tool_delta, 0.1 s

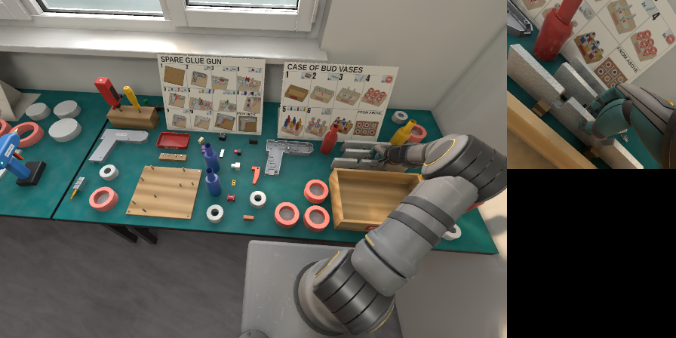R 446 712 488, 0 100 0, 8 0 100, 8, tips 12 27 104, 17 47 105, 3 48 105. Base. Head 4 57. Camera 771, 0 84 54, 100 0 0

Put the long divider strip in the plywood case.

R500500500500500500492t501510497i500492497m500497499 B500500500
